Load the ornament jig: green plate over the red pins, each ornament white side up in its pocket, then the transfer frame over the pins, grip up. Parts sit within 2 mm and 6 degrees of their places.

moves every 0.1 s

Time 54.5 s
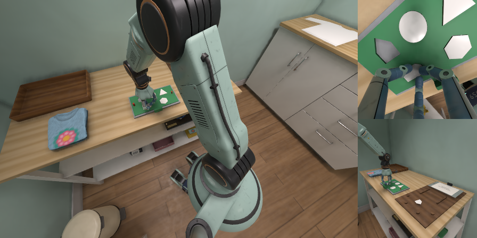C560 R458641356499600501577501436019t500479646i510506643m486513645e502521306

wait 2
Rt500505498i502501501m505493497
R500501499t500497499i510506503m496498499
Rt500488501i519511505m487504501
R500500500t500485501i521512504m483506501
Rt500486501i519511503m485506501
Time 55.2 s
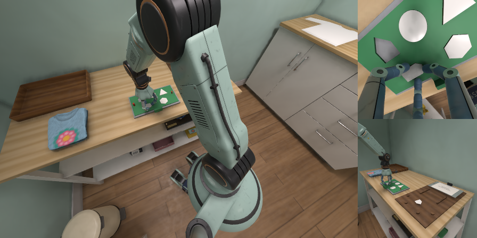C560 R458641356499600501577501436032t500473646i518510644m480514645e502521306

R500498501t500493500m490504501
R502490501t500498500i508505501m494502501
R505481503i502501500m498501500
R514481508500499500500i499500500m501500500
R524485513500496500500i498499500
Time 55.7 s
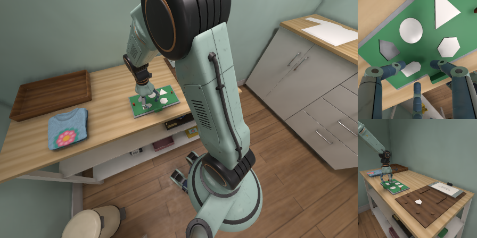C560 R460636357499600501577501436060t500463646i534520647m467519647e505519304

R530491516500492500500
R533496518500488499500i499499500
R537499521500487499500
R542500523500487500500
R544500524500487500500
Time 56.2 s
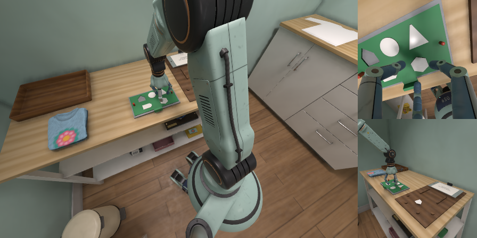C560 R480632368499600500589501454057t500463646i532518647m469518646e512517306

R545500525500488499500
R544500525500488499500
R544500525500488499500
R544500524501488499500
R544500524501488499500
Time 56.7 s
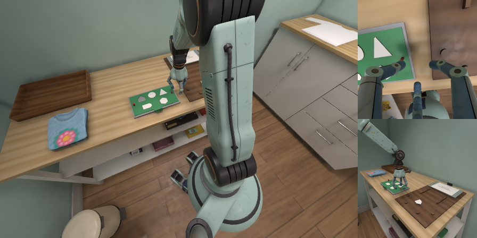C560 R505632381499600500597501475057t500463646i532518647m469518646e519519312

R544500525500488499500
R544500524500488499500
R544500524500488500500
R543500524500488500500
R541500523501487499500
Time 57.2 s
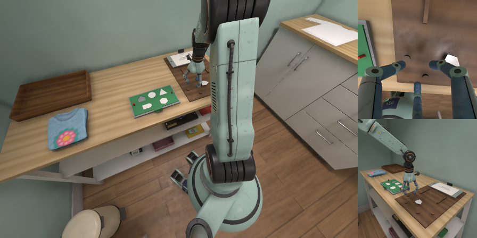C560 R529632394499600499600501498057t500463646i532518647m469518646e527523321

R539501521501488499500
R533502518500490499500
R528504516500491499500
R520508511
R512510506
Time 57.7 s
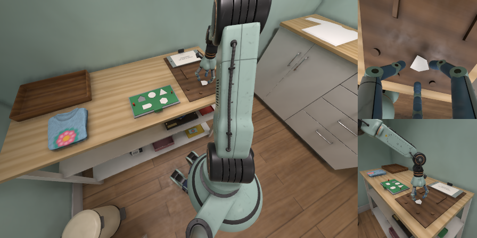C560 R545634403500600499599500515057t500463646i532518647m469518646e534528329

R505506503
hold
R500500500
hold
R500501500
R499507501
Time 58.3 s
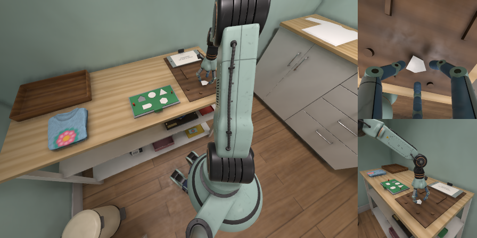C560 R547636404500600500599500515057t500463646i532518647m469518646e535529330

R498512501
R499513501
R500510500
hold
R500501500
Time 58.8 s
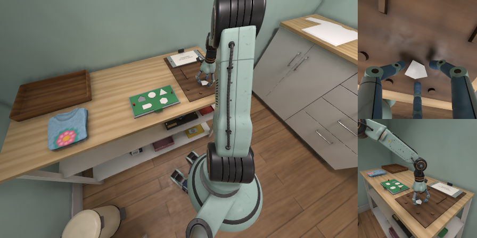C560 R547641404500600499599500515057t500463646i532518647m469518646e535532332

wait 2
Rt500505500i496498500m504497500
R501501499
Ri496498500
R500500500t500505500i496498500m504498500
Ri496498500m504498500
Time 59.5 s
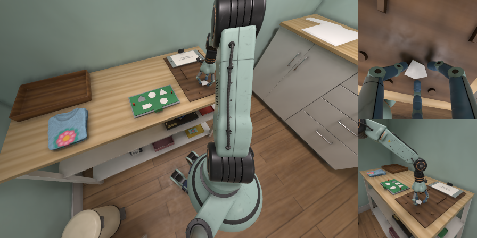C560 R547642404500600500599500515048t500468646i528516647m472516646e535532332

Rt500504500i496497500m504498500
Rt500504500i496497500m504498500
Rt500504500i496497500m504498500
Rt500502500i496498500m504498500
Ri497499499m502498499
Rt500505498i493496497m506496497
Rm507496497
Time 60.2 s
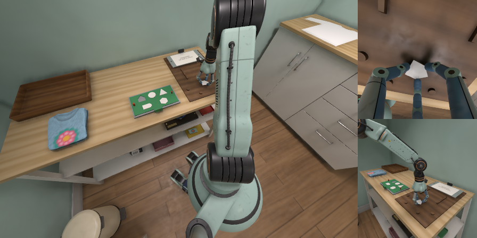C560 R547641404500600500599500515036t500474647i522513647m477513646e535532332

Rt500507498
R500499500
R499492500i495497498m505497498
R497484499t500502499i494497498m506496498
R488480495500498500500t500504498i493496497m507496497
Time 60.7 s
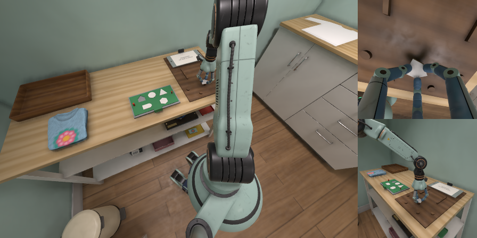C560 R546637404500600500599500515028t500478645i519511645m481511645e534530330

R478483492500496500500t500505498i492496497m508496497
R473489491500488500500m508496497
R471495491500479501500
R464498488500476501500
R456499485500476500500
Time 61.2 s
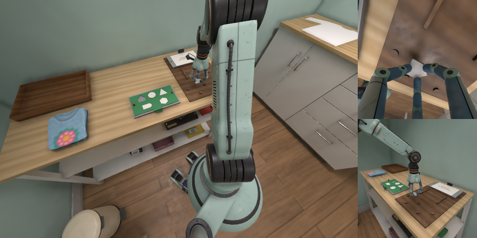C560 R533632400500600500593500538028t500478645i519511645m481511645e528525324

R452500484500475500500
R451500484500475500500
R451501483499475500500
R450500483499475501500
R450500483500475501500
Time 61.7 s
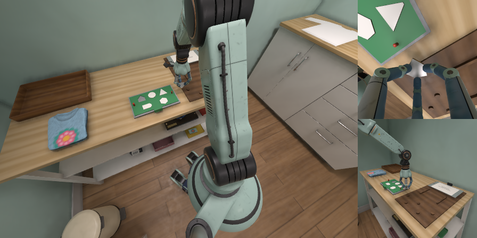C560 R504632390501600500561500579028t500478645i519511645m481511645e518523318

R452500484500475501500
R451500484500475501500
R451500484500476501500
R451500483500476501500
R452500483500475500500
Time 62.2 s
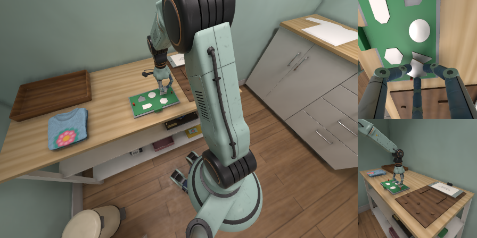C560 R477632381500600501519499598028t500478645i519511645m481511645e509523314

R451500483500475500500
R451500484499475501500
R453500485499475501500
R457501485500477501500
R465505488500482501500
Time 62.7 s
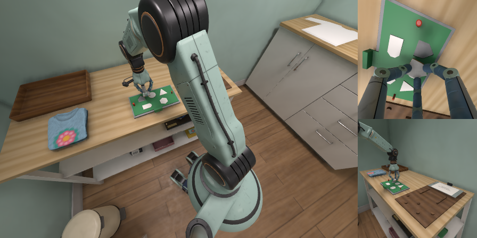C560 R451633372500600500472500596028t500478645i519511645m481511645e498527313

R475509492500488501500
R487514496500494500500
R495514499
R499510500500500501500
hold
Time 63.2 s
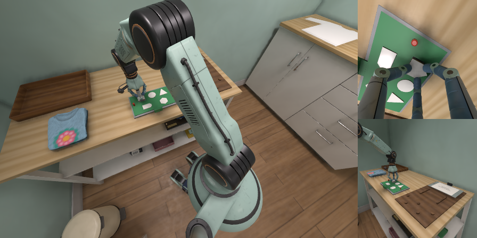C560 R444639370500600500461500592028t500478645i519511645m481511645e494531314

hold
hold
R500503500
R500506500
R500507501
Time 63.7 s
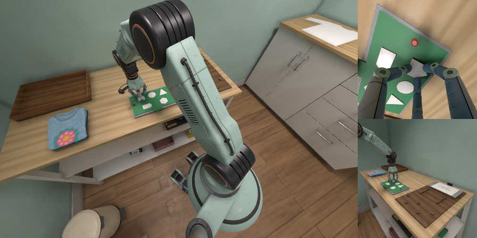C560 R444640370499600500461499592028t500478645i519511645m481511645e494532315

R500506500500499499500
R500503500
R500501500500500500500
hold
hold
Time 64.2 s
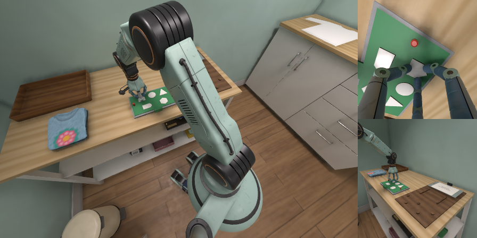C560 R444641370500600500460500592028t500478645i518511645m482511645e493532315

R500500500t500504498i494496497m506496497
Rt500498500i500500499m499499499
R500499500t500491501i508504501m492504501
R500497500t500489501i510505501m490505501
R500489500i510505502
R501481501i505503501m495503501
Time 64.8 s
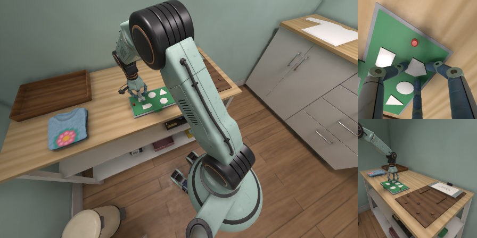C560 R444639370500600500460500592046t500468646i526515646m474515646e494532314

R505476507
R511476514
R518483523504500501500
R524489532508500503500
R529494538509500504500
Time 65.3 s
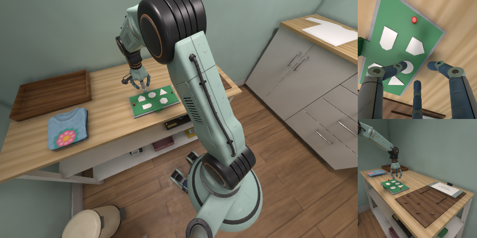C560 R451629380497600506460493592050t500467646i528517647m472516647e500528314

R531498540510500504500
R532500542510500504500
R533500542510500504500
R533500543509500504500
R533500543509500504500
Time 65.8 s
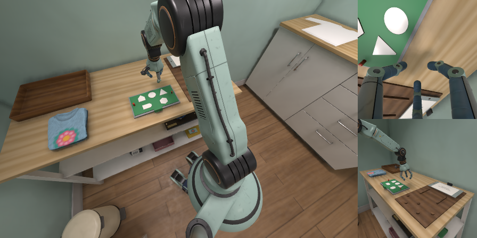C560 R469628404490597523461475589050t500467646i528517647m472516647e508527319

R532501542510501504500
R533501542510501504500
R533500543510500504500
R532501542509500504500
R532500543509500504500
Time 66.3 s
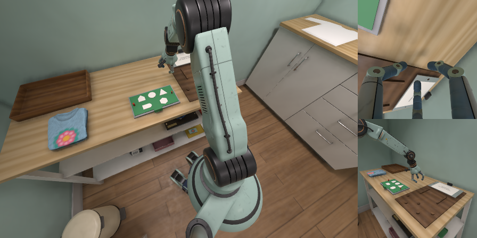C560 R485628425483591538464459584050t500467646i528517647m472516647e515531328

R532501542510500504500
R530501539509500503500
R527500534508500503500
R520500526506500503500
R512500516504500502500
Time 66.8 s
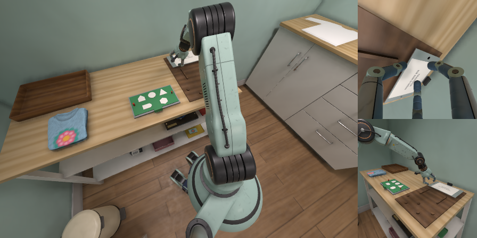C560 R501628446478583551467445577050t500467646i528517647m472516647e523539337

R505500508
hold
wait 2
R500500500
R501500500
R502500500501501500500 B500500501
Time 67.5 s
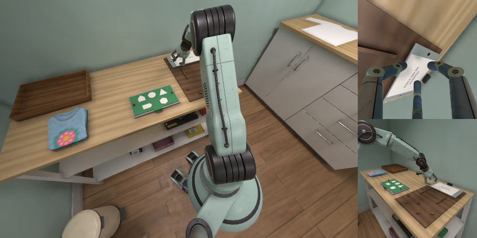C560 R504628449477582553468442575050t500467646i528517647m472516647e523540338

R502500500 B499499502
R502500501 B499499503
R504500501 B499499504
R504500501500501500500 B500500504
R504500501 B500500505
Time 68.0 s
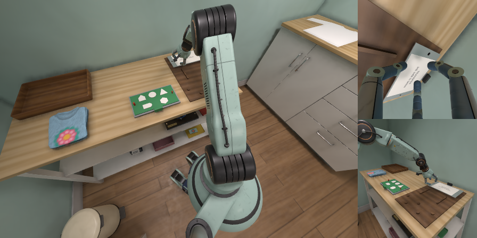C560 R505628450478581554469442575050t500467646i528517647m472516647e524539338

R505500501500501500500 B499499505
R506500501499502500500 B498498506
R507500501 B498499506
R507500501500501500500 B499499507
R507500501 B499499508
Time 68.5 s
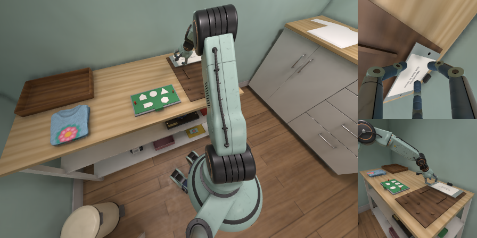C560 R509628450479582554471442576050t500467646i528517647m472516647e525540338

R509500502500502500500 B498498509
R510500502500503500500 B498498509
R510500501 B498498510
R510500501500502500500 B498498510
R511500502500503500500 B498498511
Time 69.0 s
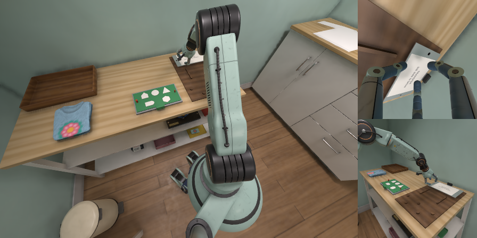C560 R513628451481582554473442577050t500467646i528517647m472516647e527539338

R511500502 B498498512
R512500501500502500500 B498498512
R513500501500503500500 B498498513
R514500502500503500500 B497497513
R513501502500503500500 B497497514
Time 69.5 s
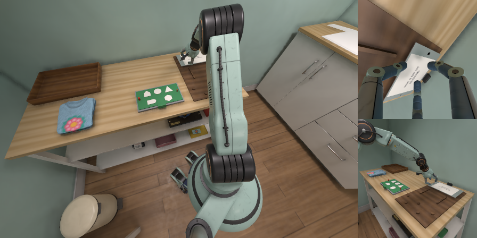C560 R521628452483582556478442578050t500467646i528517647m472516647e529539339

R514500501500503500500 B497497514
R515500500500503499500 B497498515
R516500501500503499500 B497498515
R516500501500503500500 B497497516
R516500501500504500500 B497496517
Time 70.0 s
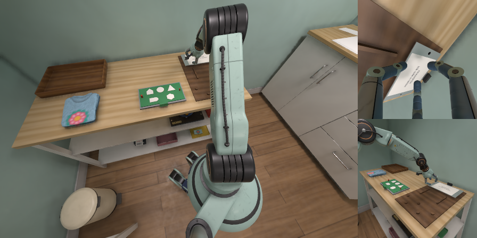C560 R529628453487582556482442579050t500467646i528517647m472516647e532539339

R518501500500504500500 B497496517
R518500500500504500500 B497497518
R517499500500504500500 B496497518
R518500500500504500500 B496497518
R520500499500504500500 B496497519
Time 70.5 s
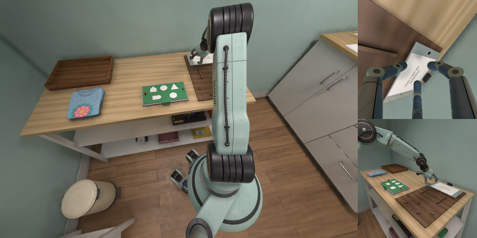C560 R539628452491582557488442581050t500467646i528517647m472516647e535539339

R520500499500504500500 B496496520
R519500499500504500500 B496496520
R520501498500504500500 B496496520
R520501498500504500500 B496496520
R521500497500504500500 B496496521
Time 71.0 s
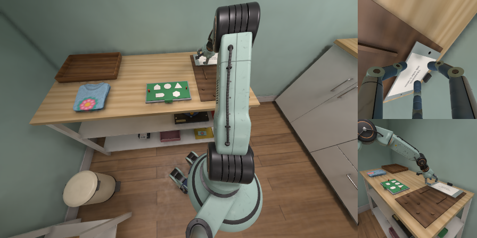C560 R549628452495581558494442581050t500467646i528517647m472516647e538538339

R522500497500504500500 B496496522
R522500497500505500500 B496496522
R522500497500505499500 B496496522
R521500496500505499500 B496496522
R522500495500505500500 B496496523
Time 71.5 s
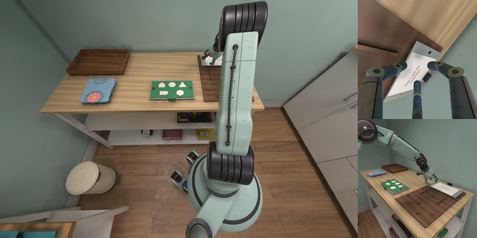C560 R562628450501581558501442581050t500467646i528517647m472516647e542538338

R523500495500504500500 B496496523
R523500494500504500500 B495495523
R523500494500505500500 B495495523
R522500494500505500500 B495496524
R522500493500505500500 B496496524
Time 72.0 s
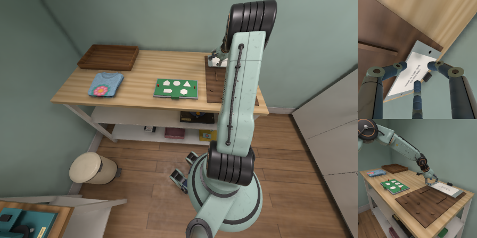C560 R573628447505581558508442581050t500467646i528517647m472516647e546537337

R523500492500505500500 B496495525
R524500492499505500500 B495495525
R524500492499505500500 B495496525
R523500491500506500500 B495496525
R522500490500506499500 B495495525
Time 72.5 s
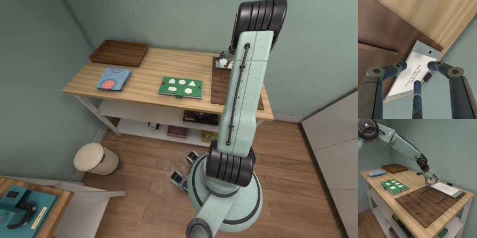C560 R588628442511582557516442580050t500467646i528517647m472516647e551536336

R522500491500505499500 B495495525
R524500490500505500500 B495495525
R523500489500505500500 B495495525
R522500488500505500500 B495495525
R522500488500505500500 B496496525
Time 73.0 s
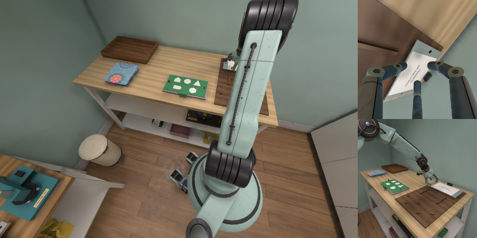C560 R599628436516581556523442578050t500467646i528517647m472516647e555534334

R522500488500505500500 B495496525
R521500488500505500500 B495495525
R522500487500506500500 B495495526
R522501487500506500500 B495495525
R521501486500505500500 B495495525
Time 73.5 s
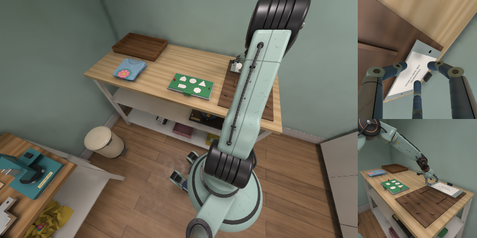C560 R612628429522581554532442575050t500467646i528517647m472516647e559533331

R521500485499505500500 B495495525
R521500485499505500500 B495495526
R520500485500505500500 B495496525
R519500484500505500500 B496496525
R519500484500506500500 B496495525
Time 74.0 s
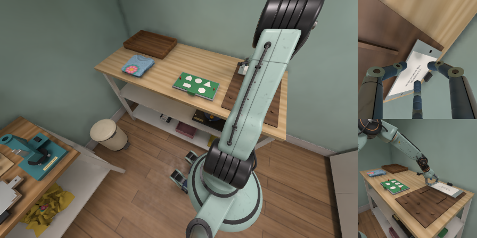C560 R623628420526582551539442572050t500467646i528517647m472516647e562532328

R519500485500506499500 B495495525
R519501484500505499500 B495495525
R518500483500505500500 B495496524
R517499483500505500500 B495496524
R517500483500505500500 B496495524
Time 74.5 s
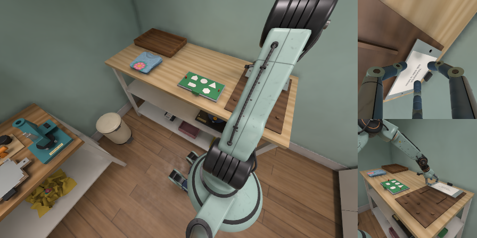C560 R633628411532581549545442568050t500467646i528517647m472516647e565530325

R517500483500505500500 B496495524
R516501484499505500500 B495496524
R515500483499505500500 B495496523
R515500482500505500500 B496496522
R515501482500505500500 B496496523
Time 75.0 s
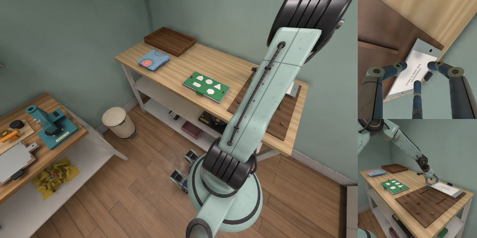C560 R642628402536581545552442563050t500467646i528517647m472516647e568528323

R514501483500504500500 B496496523
R513500482500504500500 B495495522
R513500483500505500500 B495496521
R513500483500505500500 B496496521
R512499483500504500500 B496496521
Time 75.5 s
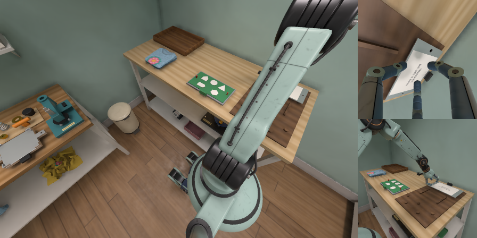C560 R649628392540581542557442558050t500467646i528517647m472516647e570527319

R511500483499504500500 B496496521
R511501483499504500500 B496496520
R511500483500504500500 B496496520
R511500483500504500500 B497497520
R510500484500504500500 B497497519
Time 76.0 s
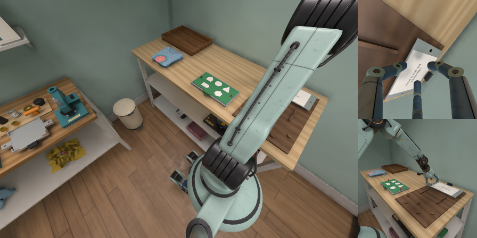C560 R655628383542582539561442555050t500467646i528517647m472516647e572526316

R509500484500504500500 B496497518
R508500484500504500500 B496496518
R509501484500504500500 B497496518
R508501485500504500500 B497497517
R507500486499503500500 B497497516
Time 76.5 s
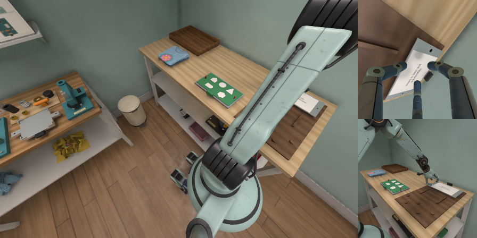C560 R660629374545582536565442549050t500467646i528517647m472516647e574524313

R507499485500503499500 B497497516
R507500486500503500500 B497497516
R506501487500503500500 B497497515
R505500487500503500500 B497497514
R506500487500503500500 B497498514
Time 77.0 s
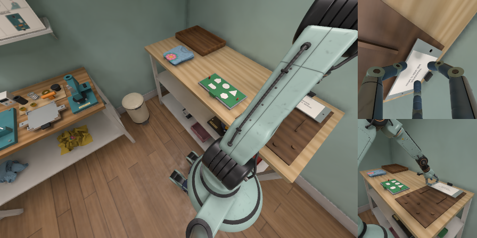C560 R664628366547581533567442546050t500467646i528517647m472516647e575523311

R506500487500503500500 B497498514
R504500488500503500500 B498498513
R504500489499503500500 B498498512
R504500489499502500500 B498498511
R504500489500502500500 B498498511
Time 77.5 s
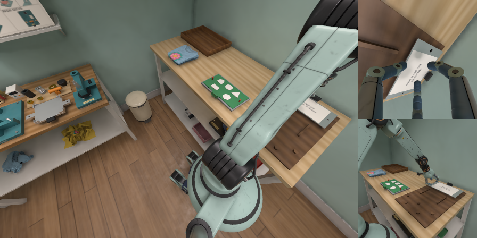C560 R666628360549582530569442543050t500467646i528517647m472516647e576522309

R504501491500502500500 B498498510
R503501492500502500500 B498498510
R503500491500502500500 B498498509
R503500491500502500500 B498498509
R502500492 B498498508
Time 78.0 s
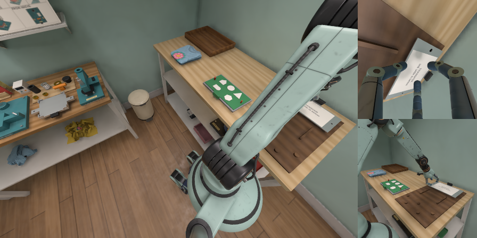C560 R668628355550582529571442540050t500467646i528517647m472516647e576522307

R502500494500501500500 B498499507
R502500494500502500500 B499499506
R502500494 B499499506
R502500495500501500500 B499499505
R502501496500501500500 B499499505
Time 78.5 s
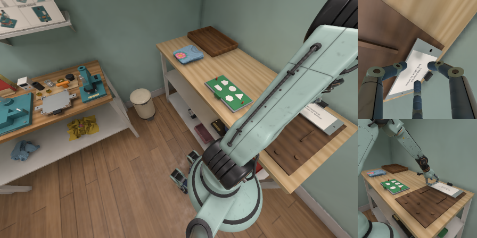C560 R669628352551582528572442539050t500467646i528517647m472516647e577521306

R501500496 B499499504
R500500497500501500500 B500500503
R501500497 B500500502
B500500502
hold
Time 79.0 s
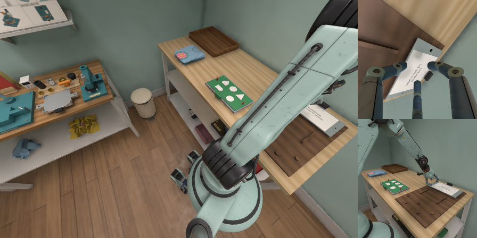C560 R670628350551582527573442537050t500467646i528517647m472516647e577521306

R500500499
hold
hold
hold
R512499501499500502500t500504500i496497500m505497500
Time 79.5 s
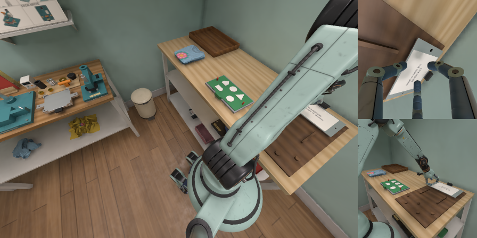C560 R670628350551582527573442537050t500467646i528517647m472516647e577521305

R525499501498500504500
R538499500496500507500i496497500
R545498500495499508500t500504501i495497500m504498500
R549497500495499508500t500504501m503498500
R549497500496500508500t500504500
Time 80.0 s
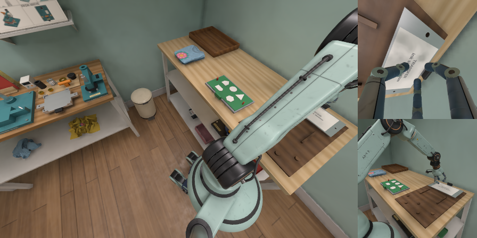C560 R690627350540589521579455542037t500473647i522513647m478513647e593532307

R547498500496500508500t500503499i495498499m505497499
R544498501496499507500t500502500i499500500m501500500
R535498501497500505500t500501500i501500500
R523498501498500503500i502501500m498501500
R511498501
